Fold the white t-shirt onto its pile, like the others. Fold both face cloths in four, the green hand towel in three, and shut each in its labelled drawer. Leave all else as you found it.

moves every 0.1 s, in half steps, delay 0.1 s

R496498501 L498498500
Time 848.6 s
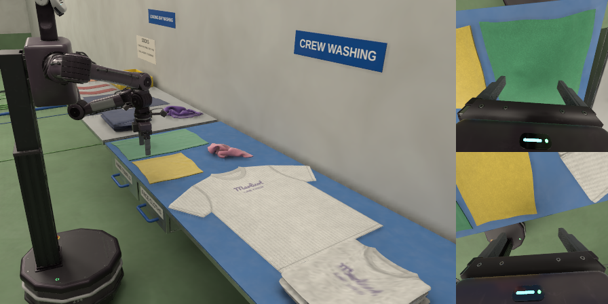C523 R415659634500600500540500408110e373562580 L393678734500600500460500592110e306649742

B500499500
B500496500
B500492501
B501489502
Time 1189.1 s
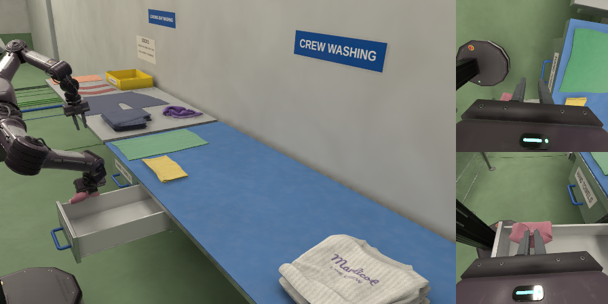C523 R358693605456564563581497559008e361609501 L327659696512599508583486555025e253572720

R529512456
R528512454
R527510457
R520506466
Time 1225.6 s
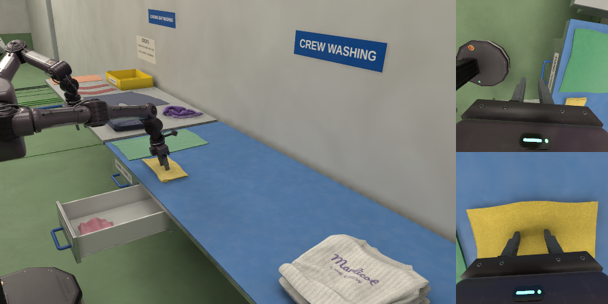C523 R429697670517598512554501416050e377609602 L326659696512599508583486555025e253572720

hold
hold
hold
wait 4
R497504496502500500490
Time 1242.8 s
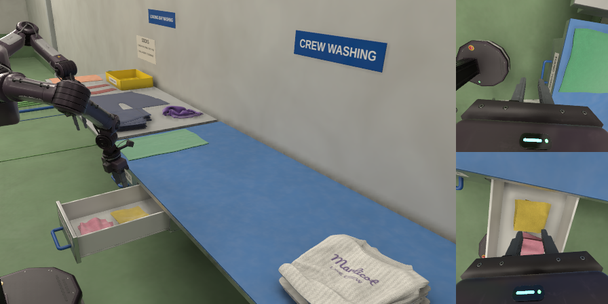C523 R396686605515598514576498435038e385575534 L327659696512599508583486555025e265551724

R500496498e504486511 Le511488502
R498496500e504488511 L498496500e510490500
R498496500e504492509 Le508492501
Re501496508
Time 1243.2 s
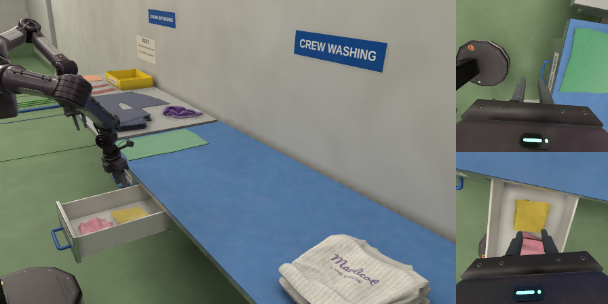C523 R396686605515598514576498435038e385571536 L327659696511599508583486554025e267548724

hold
hold
hold
R484494489500492498500 L501502494502500498513
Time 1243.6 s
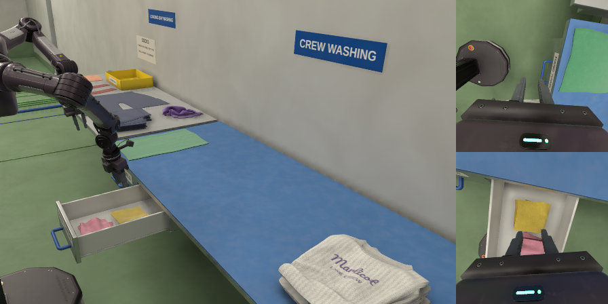C523 R396686605515598514576498435038e385571536 L327659696512599508583486554025e268547724

R468492477497484496500e489506473 L503508491505500493500e503520504
R456490467497478494500 L504516487506500491500e499534508
R444490461495474493500e482506458 L505522485508500488500e507538505
R442490459495470493500e478510457 L507526484510500486500e507544507
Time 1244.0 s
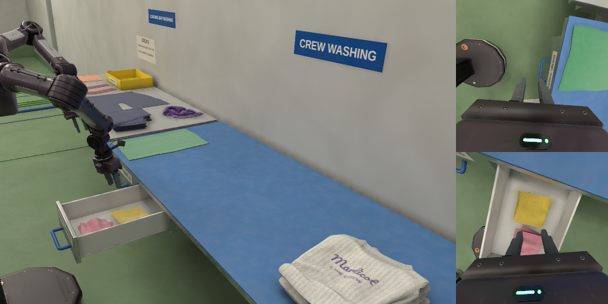C523 R388685600516598515584494446038e383571530 L328662694517598511582480554032e268551725

R442494459495470493500e479506459 L509528484510500486500e505548505
R445494463495472493500e477506459 L510528486508500486500e506546501
R445496463495470493500e475506462 L510532488508500486500e510536498
R447496463495470493500e475502464 L510534488510498486500e517534495
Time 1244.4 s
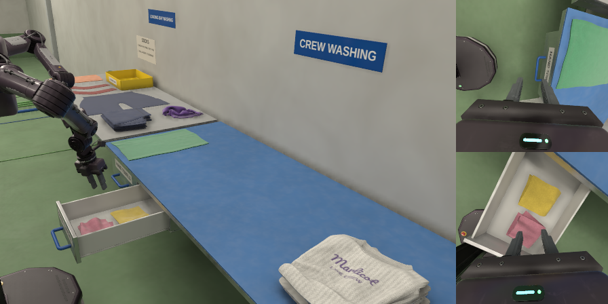C523 R376683591519597514593487467038e377572520 L330668691527595518579468552038e269561726

R447498463495472493500e473502462 L510534488510500488500e515542495
R447500463495472493500e469504463 L510534488508500488500e506546497
R447500465495470493500e467502463 L510536488508500486500e507540495
R447500467495470493500e465498464 L512538488509500484500e515538491
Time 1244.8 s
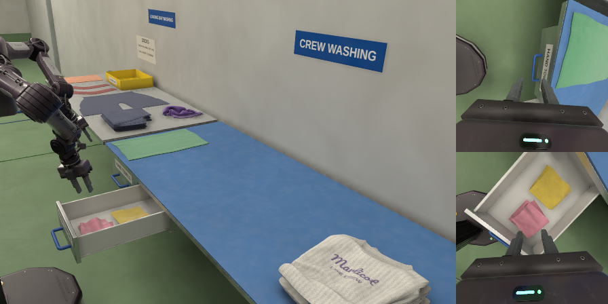C523 R363683582521597515598480492038e368573509 L333678688536590525575456550038e272572724

R448502469496470491500e468496467 L512540488509500484500e510542488
R446510469498470488500e471500475 L514544489511500484500e512544488
R444516471498472488500e481510485 L517548491511500484500e518542485
R442522472496472489500e493524497 L519552493511500484500e529538481
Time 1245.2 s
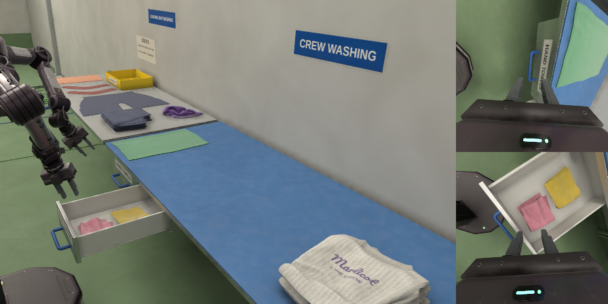C523 R352685576524596517596474512038e363572504 L337687686545583532569444546038e275580722

R444528473496470487500e499544508 L521552494511500484500e538540473
R449534475498470486500e500558514 L524554496511502482500e545538468
R453536478498472486500e497564517 L522556498511502482500e555534458
R462538482496472487500e493562517 L522554500511500484500e554538452
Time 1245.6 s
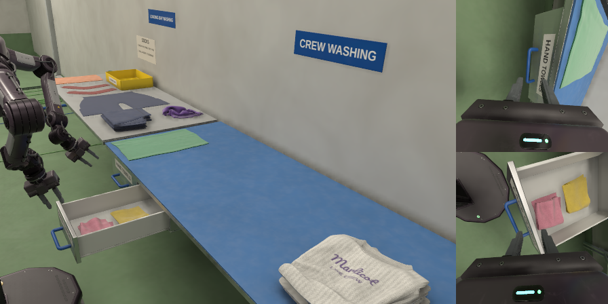C523 R340692570528594519588467534038e362581505 L342699684555574539562433541038e282589716

R469542485498474488500e486556515 L525552502511500484500e536548453
R476550490500482490500e487556517 L527552505508502486500e511556459
R483558493500490490500 L528552509506502489500e495558462
R487572494503494491500 L531554517505500491500e487560462
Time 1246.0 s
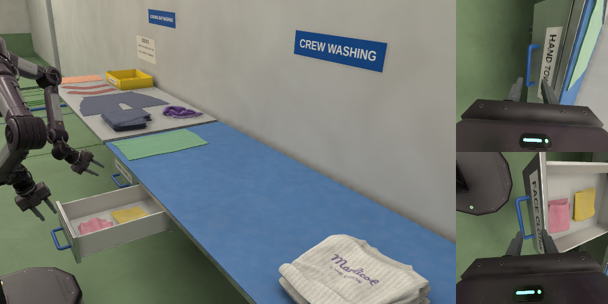C523 R335703567533592523578460548038e360594508 L348711685563564544554423535038e290600706

R489580494503496493500 L536552520505500493500e483560460
R493566497501498494500 L529542517505500493500e484550464
R496546499501498496500 L519528513e487536474
R498524500 L509512506e492518489
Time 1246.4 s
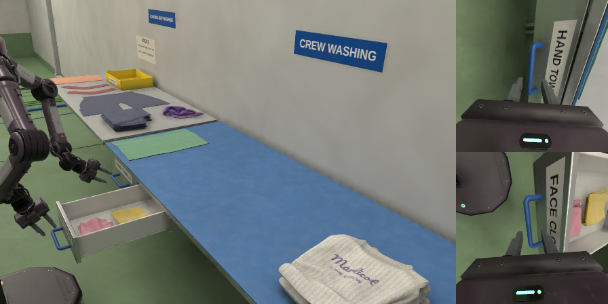C523 R333718566537589526574455549038e356607515 L355722689566559546549419532038e287612697

L500502502
R498498500
hold
hold
hold
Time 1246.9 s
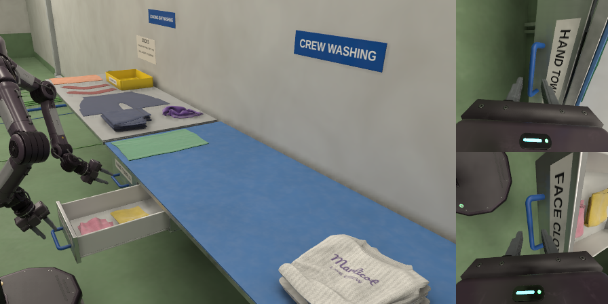C523 R333720566537589526574455550038e356609516 L356723689566559546549419532038e286615696

L498498502
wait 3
R500508502 L505504505
R505518505 L512510512e494514489
R508526509 L517516515e489522482
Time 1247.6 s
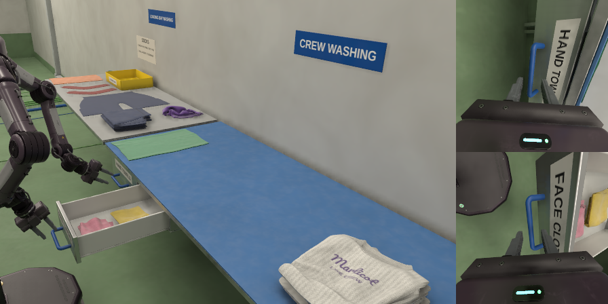C523 R333722566537589526574455550038e355610517 L357724691566559546549419532038e285616695

R512530510 L522520519500502498500e490526475
R512534510500502500500 L524520520e493526473
R510532510 L524520520e494526468
R507524507 L519516515e497520472
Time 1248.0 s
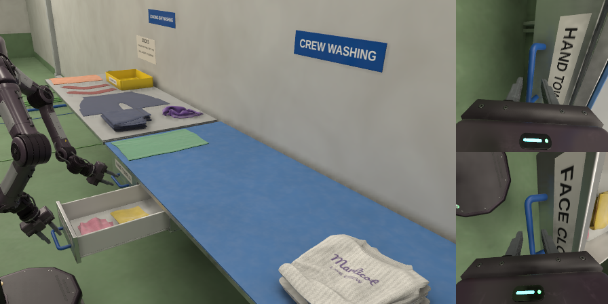C523 R336728568537589526574455549038e355612519 L362728694567558546549419532038e283620691

R505518505 L510510510e498514480
hold
L498498502
hold
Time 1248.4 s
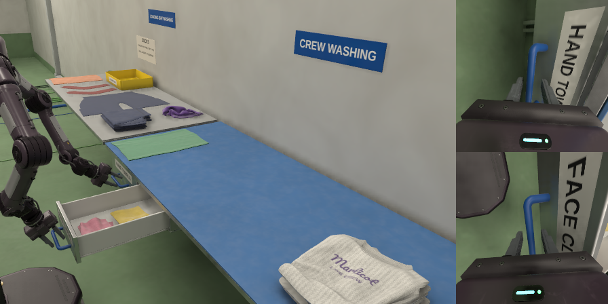C523 R338732570537589526575455549038e354614521 L365731696567559545549419532038e283623687

hold
R498500500500500498496 L498500500502500500496
hold
L498498498500500500500
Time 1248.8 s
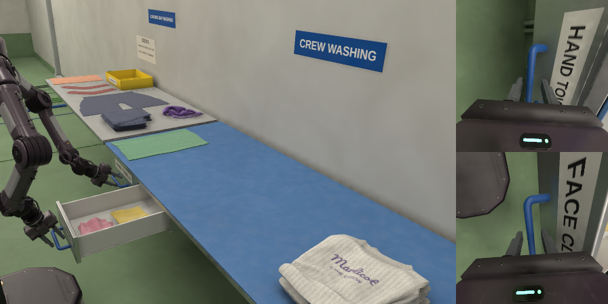C523 R338732570538589526574454549038e354614521 L365731697567558546549419532038e283623686

hold
R498498500500500500496
L498498500500500500496
R500498500500500500496
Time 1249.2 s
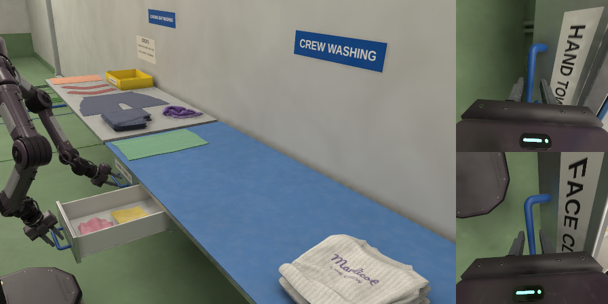C523 R337732570538589526574454549030e354615521 L365731697567558546549419531030e283623687

L498498500500500500496
R498500500500500500496
L498500500500500500496
R496498501500500500496
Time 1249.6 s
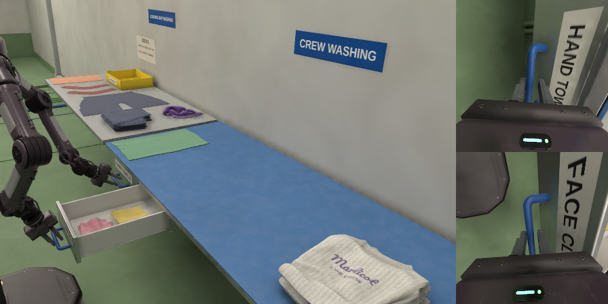C523 R338732570538589526574455549022e354614521 L365730697567558546549419531026e283623687

L498498500500500498496
R498498500500500500496
L500496502500500500496
R500498500500500500496
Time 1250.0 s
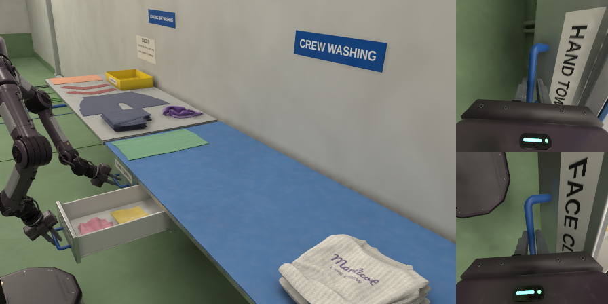C523 R337732570537589526575455549015e354614521 L365731696567558546549419532019e283623686

L500492502500500498496
R500498502
L503492504502500500496
R500498502502500498496
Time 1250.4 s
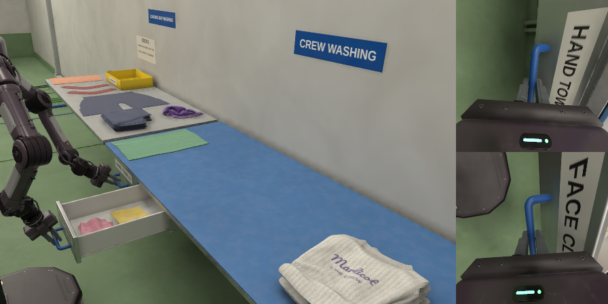C523 R337732569537589525575455549014e354614521 L365731696567559545549419532014e283623686

hold
hold
hold
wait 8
R509498506 L495492497
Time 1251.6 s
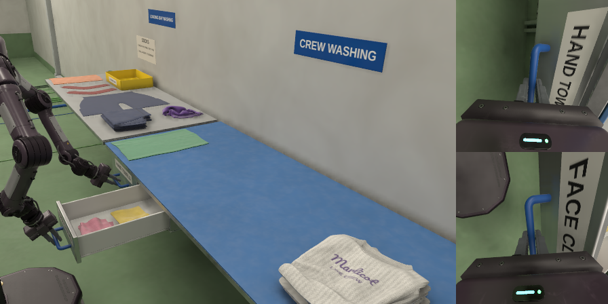C523 R337732570537589526574455549014e354614521 L365731696567559545550419532014e283623686

R519498513502500498500 L486492492500500500500
R528498521503502495500 L473492483500500502500
R534498522505502493500 L463492474501500504500
R537498526505500493500 L454494470499500506500
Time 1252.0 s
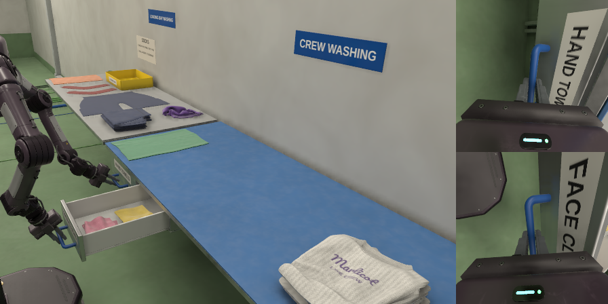C523 R342732573539588527574453549014e355614522 L362731695566560545550420533014e282623688

R537498526505502493500 L456496469497500505500
R537498526505502493500 L463496474499500504500
R537498526505502493500 L463492476499500504500
R539498528505502493500 L463494474497500505500
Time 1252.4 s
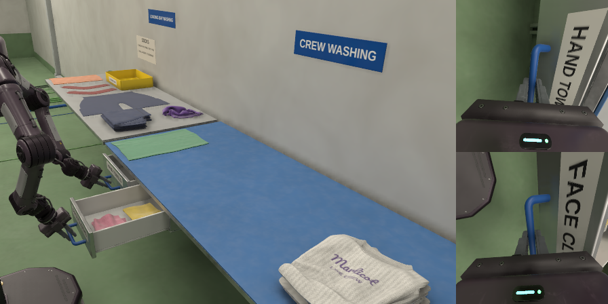C523 R350732578542586529571448547014e356614523 L353731689564563544553422535014e278622692

R539498528505500493500 L463494474499500504500
R537498526505500493500 L463494474497500507500
R535498524505502493500e509504517 L461496472497502507500e494494511
R535496524507502493500 L463496474497502507500e498496511
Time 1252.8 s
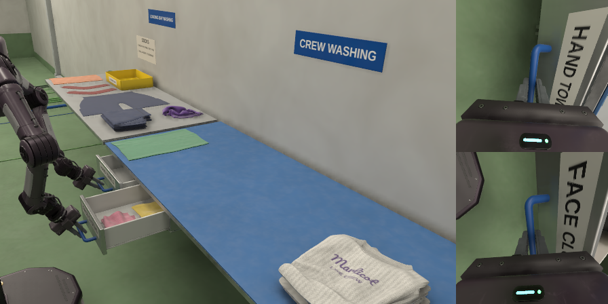C523 R359732584546583532569444546014e358614525 L346731684561567543556426537014e275621695

R537496526506502491500 L463496474495500507500e494496511
R537496526505502491500 L463496474495500507500
R537496526505502493500 L463498472497502507500
R535496526507500493500 L463498472497502507500
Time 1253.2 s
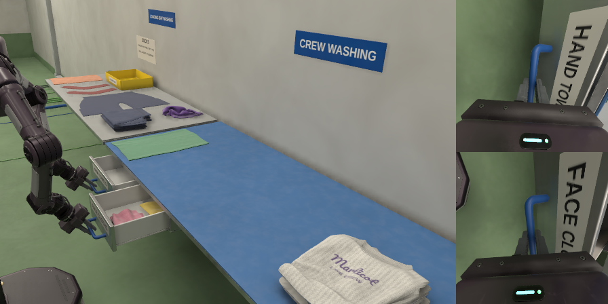C523 R368732590551578535565438543014e359615529 L337731678557572540560430540014e273620697

R535496526507500493500 L463498472495500507500
R535496524505502493500 L465500472495500507500
R535496526505502493500 L465500472497502507500
R537496526505502493500 L463500472495502507500
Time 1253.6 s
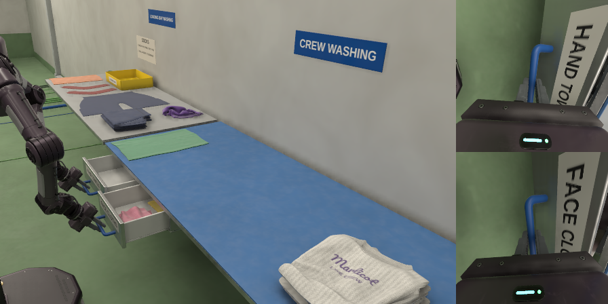C523 R376732595555574538562433541014e360617531 L330731673554575538563434542014e271620698

R535496526505500493500 L463500472495502507500
R535496526507500493500 L463500472495502505500
R535496524507500493500e506506521 L463502472495502507500
R535494524505502493500 L465502472495500507500e479510498
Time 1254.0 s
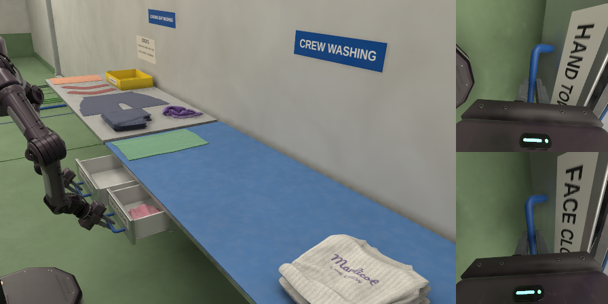C523 R385732601558570541558429539014e360618535 L322731669551579536565438544014e268620699

R535494526505502493500 L465502472495500507500e477510496
R535494526505502493500 L462502470495502507500
R535494526505502493500 L462504470495502505500
R535494526505500495500 L462504470495502505500
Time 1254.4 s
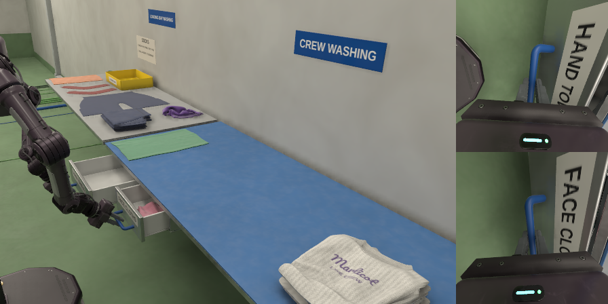C523 R393732606562566542555425537014e360620539 L315731664547581534567442545014e265622699

R535494526505500495500 L462504470495502507500
R533494525505500493500 L464504470495502507500
R533494525505502493500 L464504470495502505500
R533494525505502495500 L462504470495502505500e474512492
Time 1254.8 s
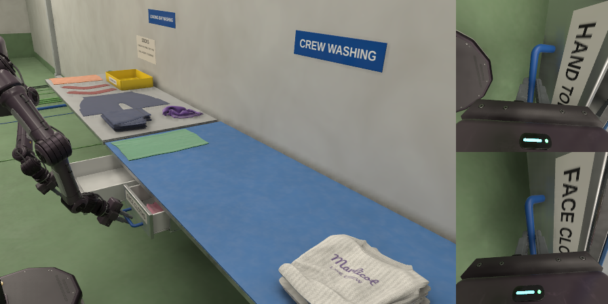C523 R400731611564563544552422535014e360621543 L309731660545583533569445546014e263622699

R533494525505500495500 L464506470495502507500
R526494520505500495500 L469506475
R517494513 L478506480496502503500
R507494507504502497500 L487506486496502503500
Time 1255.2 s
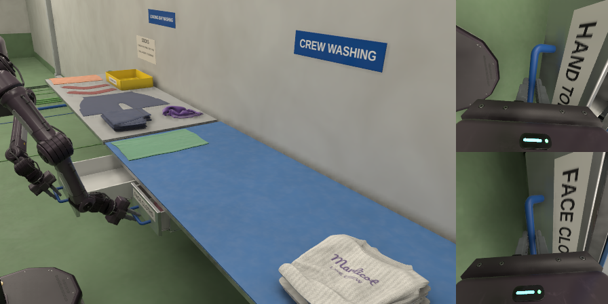C523 R407731615566560546550420533014e360623547 L303731656543585531571447547014e260624698

hold
hold
hold
R498494502 L492506489
R501494504 L490506488e487506494
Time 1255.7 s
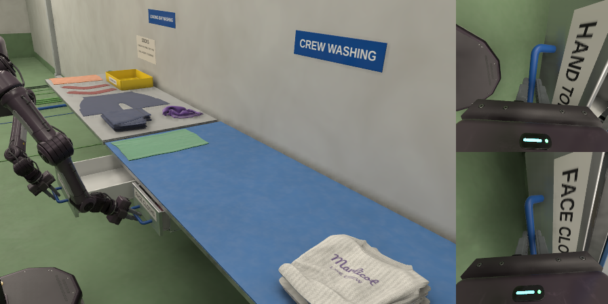C523 R408731616566559546549419532014e359623548 L302731655542585531571448547014e260624698

R503494506 L487506486496502503500e481506493
R505494505 L487506486e485506495
R505494505 L485506484e489506494
R505494505 L485506484496502503500
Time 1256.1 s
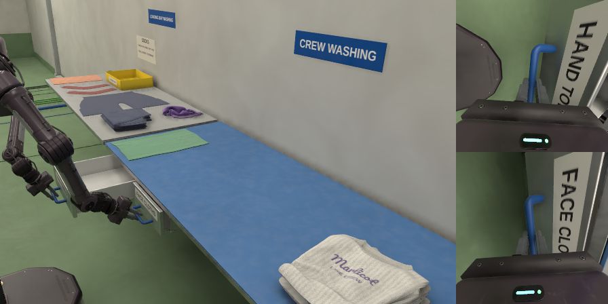C523 R409731617567559546549419532014e359623549 L300731654542586530571449548014e257625697

R503494506 L485506484
R503494506 L487506486
R503494508 L487506486
R503494508 L485506484496502503500
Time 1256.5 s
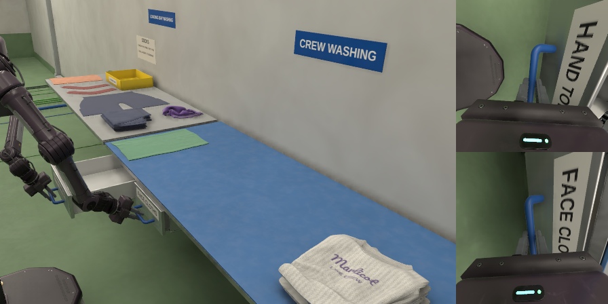C523 R410731617567559546549419532014e360623550 L298731653541586530572449548014e256625697

R503494508 L485506484e483506495
R503494506 L485506484e481506493
R501494506 L485506484496502501500e484504493
R501494504 L487506486e487504496
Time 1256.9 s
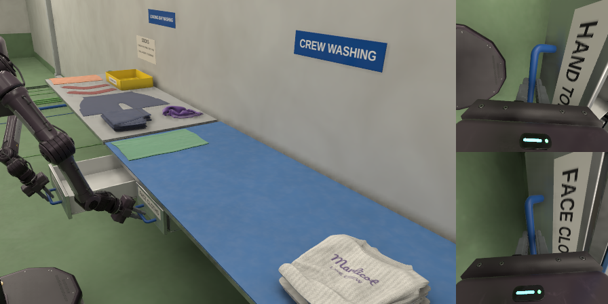C523 R412731619567559546549419532014e360623551 L296731651540587529572450548014e254626696

R499494504 L487506486496502503500
R499494504 L485506486
R501494506 L485506484
R499494506 L485506484
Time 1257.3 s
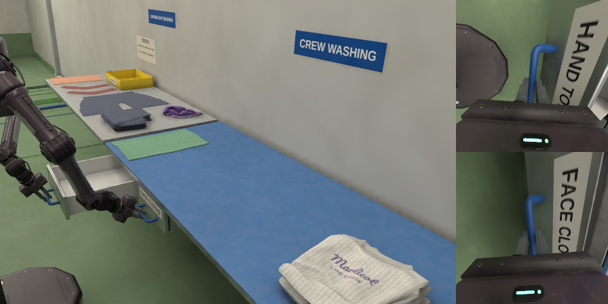C523 R413731620567559546549419532014e360624552 L294731650540587528573451549014e253626695

R499494504 L485506484496502503500
R499494504 L485506484
R501494506 L485506484
R501492508 L487506486
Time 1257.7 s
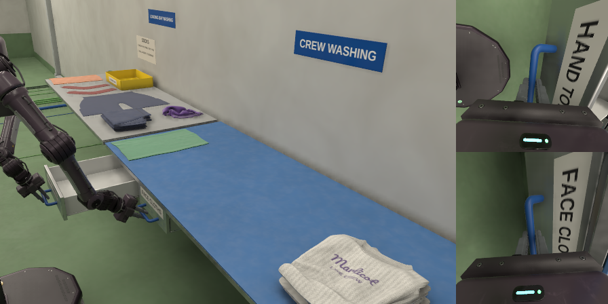C523 R414731620567559545549419532014e360624552 L291731648539588528573452549014e252627695

R504492509 L487506486496502503500e483502495
R506492511 L487506486e479504494
R498498500500500500500 L500496500500500500500e507500503
hold
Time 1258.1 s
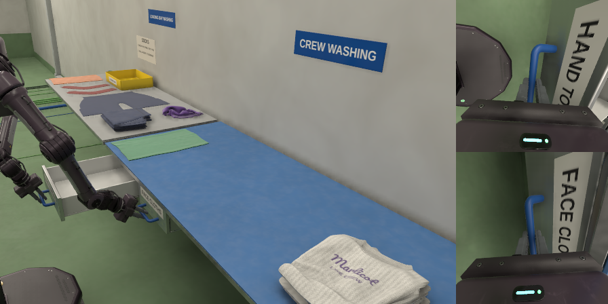C523 R414731620567559545550419533014e360624553 L289732647538588528573453549014e250627694

L507496507502500498500
hold
hold
hold
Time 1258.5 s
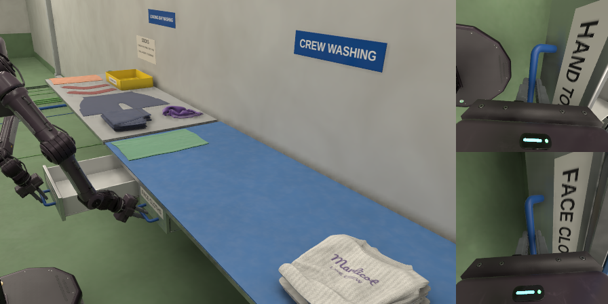C523 R414731620567559545550420533014e360624552 L290731647539588528573452549014e252627694

R498498500500500500531 L500500500500500500531
hold
hold
hold
R497502496500500500500
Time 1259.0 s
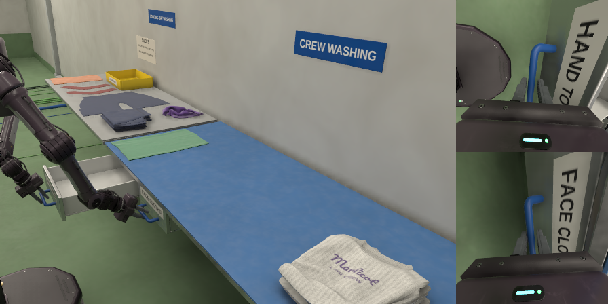C523 R415731621567559545549419532026e360624553 L291731648539588528573452549029e252627694

hold
hold
hold
R495496497 L496496499
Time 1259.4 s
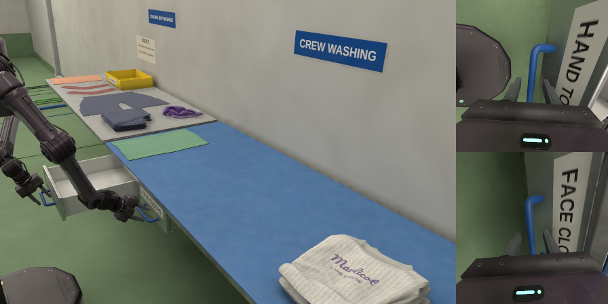C523 R414731620567559545550419532045e360624553 L291732648539588528573452549045e252627694

R491492494 L493488497
R484486489 L489480496e489496504
R477480484 L486472492e480498502
R472476481 L484466489e478498502
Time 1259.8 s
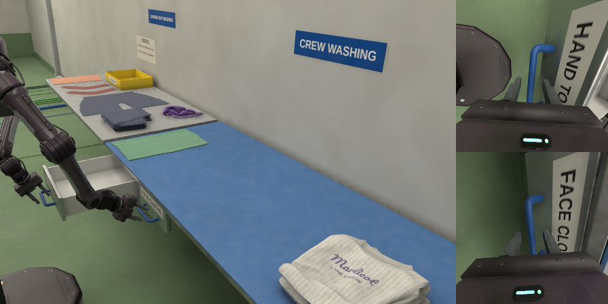C523 R413730619567559545550419532045e361623550 L290729647539588528573453549045e251627695

R472474481502500500500 L481464487500500500500e480498502
R475476484 L484466489e480500502
R479482487 L488474492e484500499
R486488492 L493484495500500498500e488500500
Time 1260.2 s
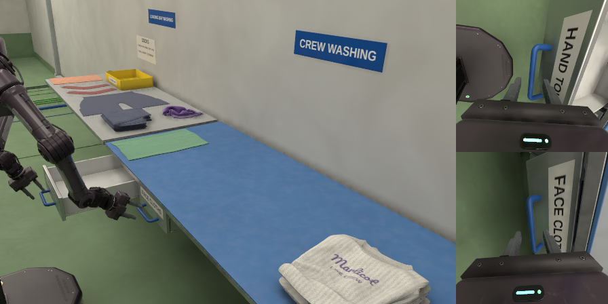C523 R406724615567559546550419532045e363618542 L286721644538588527574453549045e246627695

R493494495
hold
R498498500 L498498500
hold
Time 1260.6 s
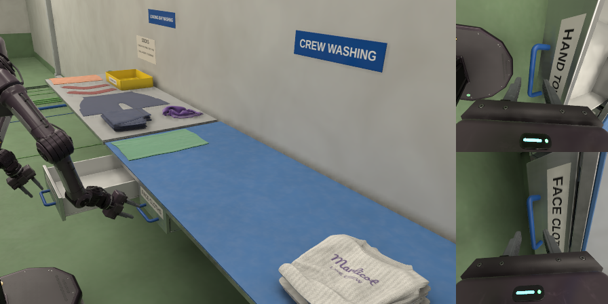C523 R405723614567559546550419532045e363618541 L285720644539588527573453549045e245627694

R496496499 L498492498498500502500
R487490494495498507500 L498470498495500507500e476486516
R476482490490498514500 L500448502492500514500e467474530
R468470491487500519500 L503432504487502519500
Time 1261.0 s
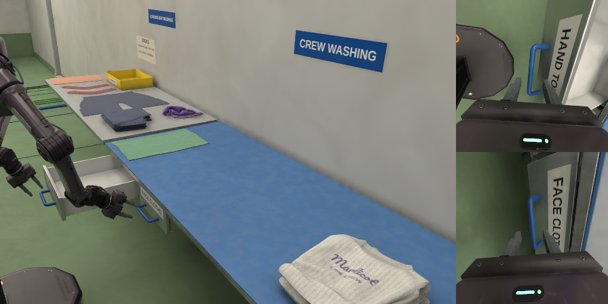C523 R404723613565561545551421533045e364617539 L285716644536590525574456550045e243625696

R464466492485500521500 L509428506483500521500
R475466498487500519500 L514448508487500519500
R484468503490500514500 L514468508490500512500
R489468506492500512500 L512476508492500510500
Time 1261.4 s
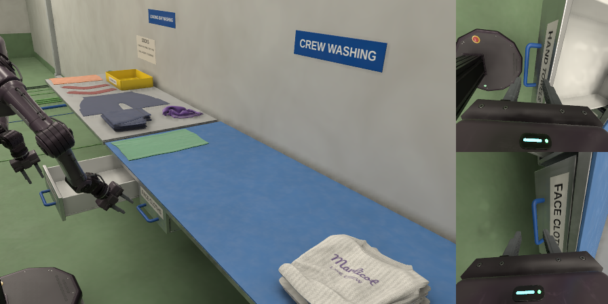C523 R397715612554575538563434541045e369607531 L288702645521597515580474553045e229615704

R489470506492500512500 L514482512492502510500
R491470508492500512500 L521488517494502509500
R493470507494500509500 L522492522495500507500
R493470507494498509500 L527492524497500505500
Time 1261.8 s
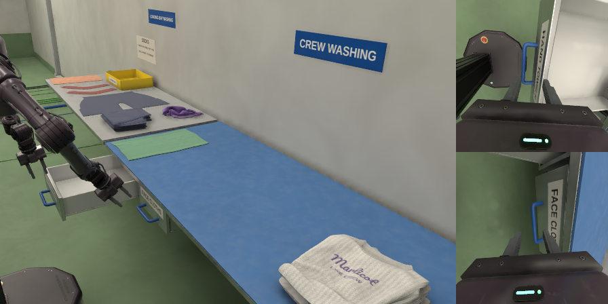C523 R395709614548581534568441545045e370603529 L291699648515598510582482554045e217616696

R494468509494500511500 L529492525497500507500
R492460512492500512500 L538492532495500509500
R488454514490500512500 L543492539494500511500
R491450516490500514500e515488514 L548490542494498511500
